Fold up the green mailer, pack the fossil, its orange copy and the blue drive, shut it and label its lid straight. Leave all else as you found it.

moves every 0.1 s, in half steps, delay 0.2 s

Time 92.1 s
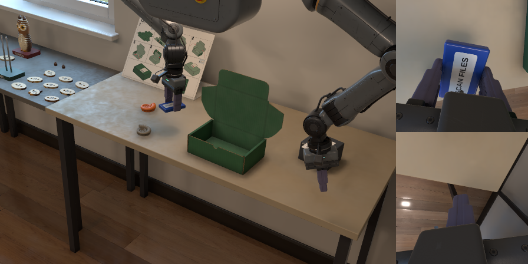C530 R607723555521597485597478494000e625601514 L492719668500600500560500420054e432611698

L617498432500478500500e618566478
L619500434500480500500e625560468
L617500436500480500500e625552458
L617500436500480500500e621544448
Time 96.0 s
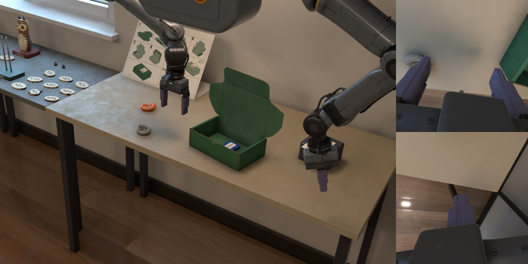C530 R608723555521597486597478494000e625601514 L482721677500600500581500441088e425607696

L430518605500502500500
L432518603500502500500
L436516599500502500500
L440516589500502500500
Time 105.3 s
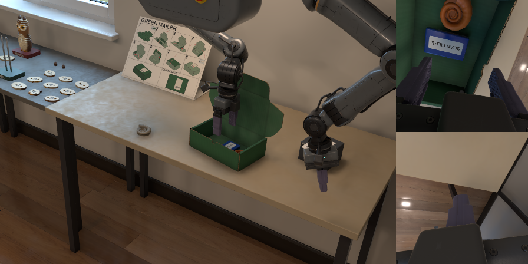C530 R608723555521597486597478494000e625601514 L529719638500600500442500418084e476625691

L389502578500452500500e363456531
L391504578500446500500e362448519
L385508568500438500500e362448503
L381514554500428500500e368450488
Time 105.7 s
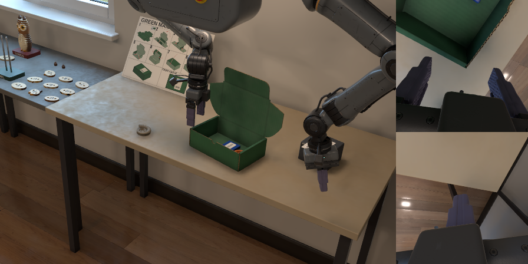C530 R608723555521597486597478494000e625601514 L504719654500600500472500404084e446616699

L377518530500420500500e378454474
L382522512500414498500e395458464
L386524500500414498500
L396520500500422500500
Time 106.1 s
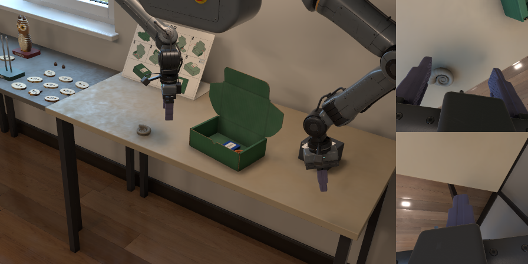C530 R608723555521597486597478494000e625601514 L477722664500600500529500404084e419605694

L418516500500438500500
L440512501500454500500
L468508499500476500500
L490502500
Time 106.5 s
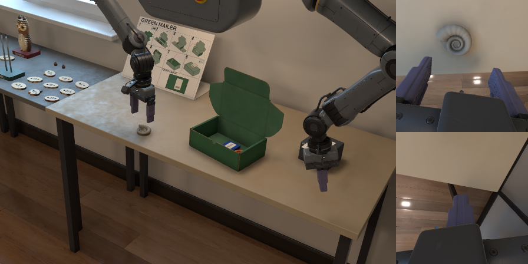C530 R607723555521597485597478494000e625601514 L456727664500600500575500434084e408599687

hold
L502500500500500500500
hold
L504502502500496500500
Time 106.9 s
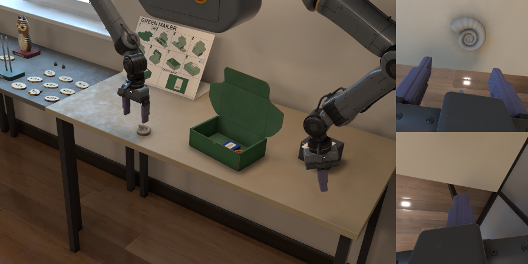C530 R608723555521597485597478494000e625601514 L454727664500600500579500439084e407599687

L514508514500480500500
L528518527500460500500
L531534529500440500500
L530548525500430498500e532540503
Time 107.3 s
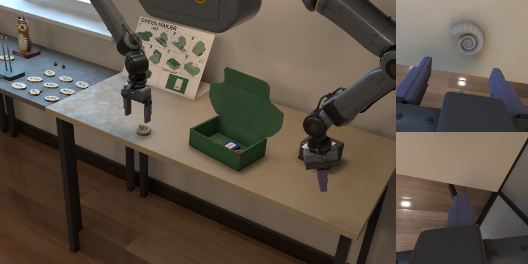C530 R608723555521597485597478494000e625601514 L457729667500600500588500452084e409601688

L516558512500442500500
L506560504500464500500
L500550498500482500500
L500534500
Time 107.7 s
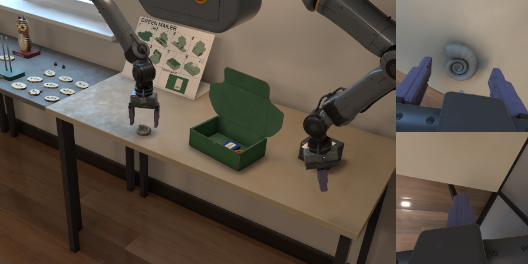C530 R608723555521597485597478494000e625601514 L461741670500600500600500493084e415611687

L500516502
hold
hold
L500500500500500500460
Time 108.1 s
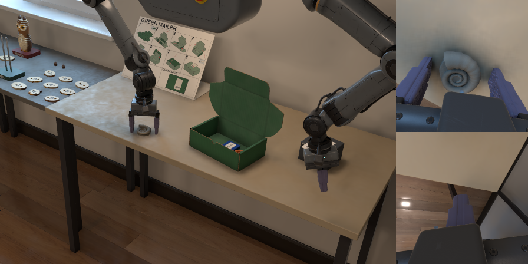C530 R608723555521597485597478494000e625601514 L461746670500600500600500495084e417614686

L500500500500500500460
L500500500500500500460
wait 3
L500500500500500500460
L500500500500500500460
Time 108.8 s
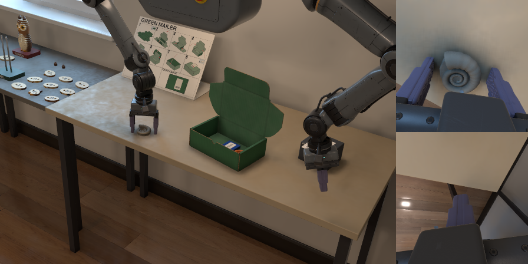C530 R608723555521597485597478494000e625601514 L461746670500600500600500495065e417614686

L500500500500500500490
L500500500500500500490
L500500500500500500490
hold
hold
L500502500
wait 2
L500478500
L502450500500502498500
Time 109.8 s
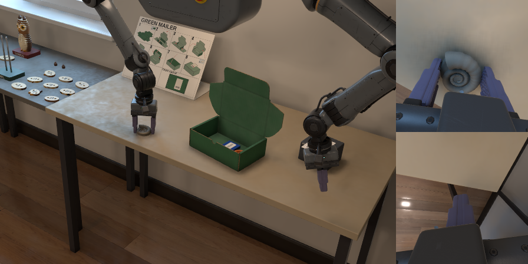C530 R608723555521597485597478494000e625601514 L461746670500600500600500495058e417614686

L506420500500510500500
L518404498500524500500e476446518
L544424495502552500500e502470522
L564454491502576500500e530502523
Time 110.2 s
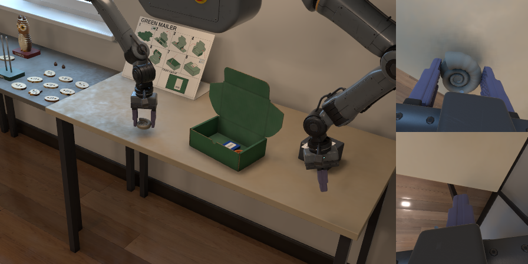C530 R607723555521597485597478494000e625601514 L462733670500600500599500489058e411604688

L576474487502588502500e548520525
L576482489504590502500e556526525
L574486489504588500500e560524523
L572486489502588500500e564520523
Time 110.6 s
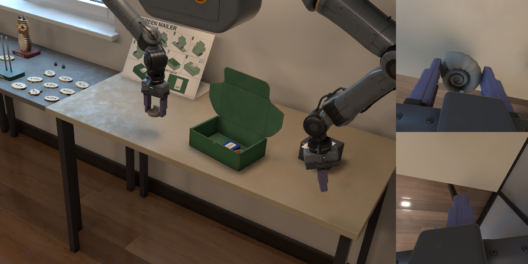C530 R608723555521597485597478494000e625601514 L476723668501600502577501436058e420607693

L574486489502588500500e570518525
L578486487504588500500e578518523
L584486480504590502500e592520522
L595490472504588502500e610522516
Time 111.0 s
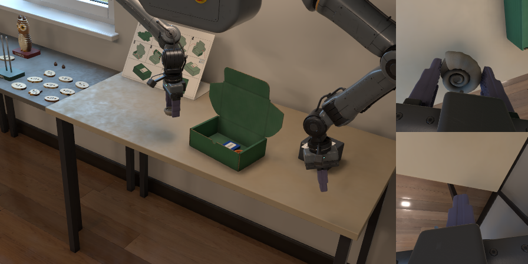C530 R608723555521597485597478494000e625601514 L493720666503600503519503402058e436611699

L607494460504584502500e630526506
L613504452502578504500e640528493
L595540456502562504500e620534474
L569578467502542502500e589536462
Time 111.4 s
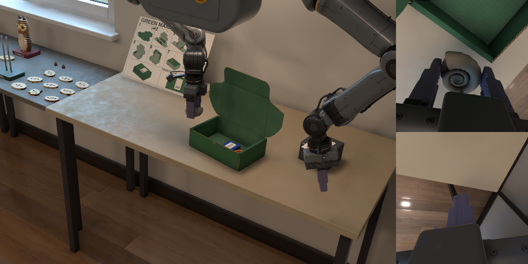C530 R608723555521597485597478494000e625601514 L518719657504600504447505415058e463617700

L532596483500522500500e551536461
L510594496e523532464
L498576502500500498500e509526472
L496550502
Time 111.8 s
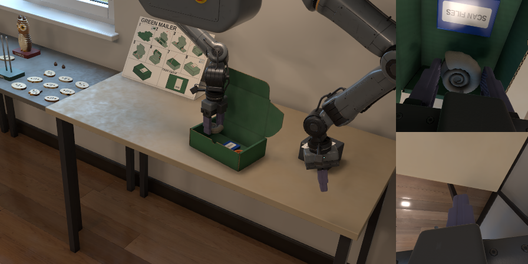C530 R608723555521597485597478494000e625601514 L528736652503600504431505428058e478625691

L496524502
hold
L498500500
hold
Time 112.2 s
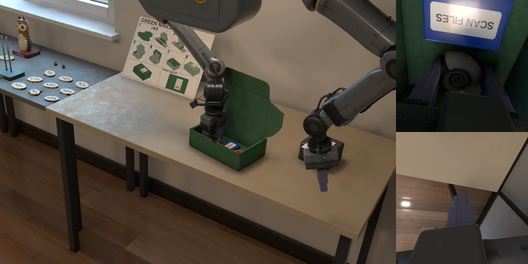C530 R608723555521597485597478494000e625601514 L527745653504600504431505428058e478627689

L500500500500500500512
hold
hold
hold
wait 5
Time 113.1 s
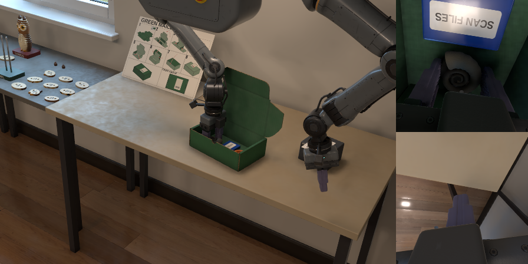C530 R608723555521597485597478494000e625601514 L527745653504600504431505428070e478627689

hold
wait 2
L500472500
L500442500
L500422500
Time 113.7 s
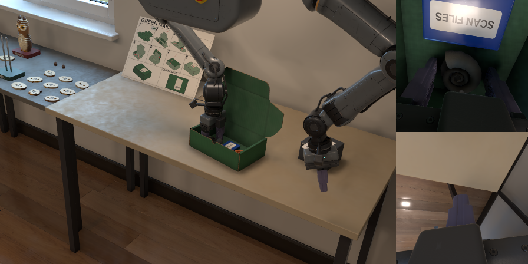C530 R608723555521597485597478494000e625601514 L527742652504600504431505428070e477626690

L498414498e489470532
L496420496e494472526
L496436498e496478518
L496464498
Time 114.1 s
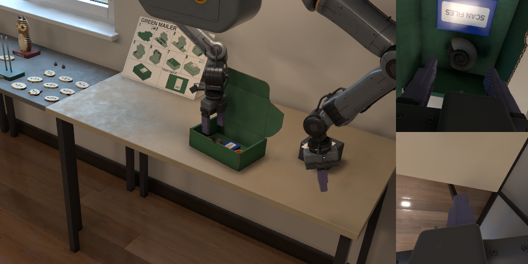C530 R608723555521597486597478494000e625601514 L527725652504600504431506428070e474620696

hold
hold
hold
L500500500
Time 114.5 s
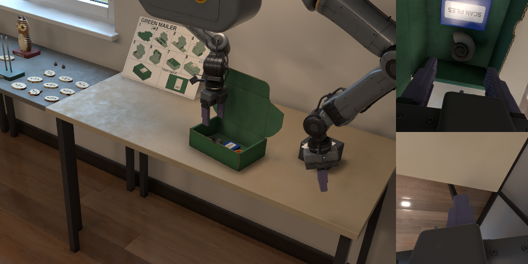C530 R608723555521597485597478494000e625601514 L526720652504600504431505428070e474619697

B494504497
B484511492
B473519486
B464526482
B457531478
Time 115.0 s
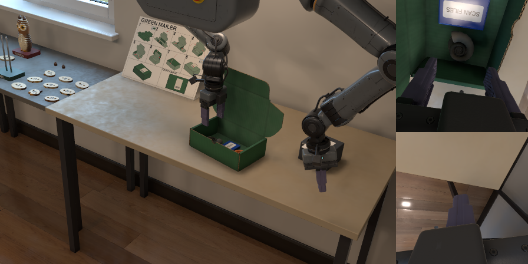C530 R600723550521597485597478492000e616601508 L521720649504600504429505430070e469619695

B453534476
B451535475
B451534475
B455532477
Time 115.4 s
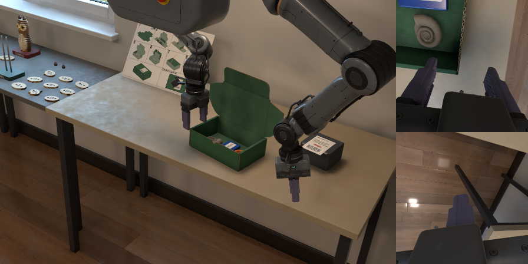C530 R576723537520597484597478486000e586601492 L504720640504600503425505434070e453619689

B460529480
B468523483
B478516488
B488508494
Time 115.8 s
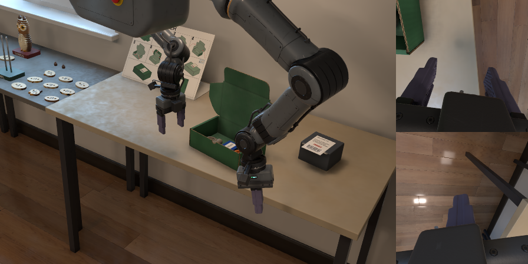C530 R550723524519597482595478479000e559601480 L485720632504600503421505439070e439619685

hold
hold
hold
hold
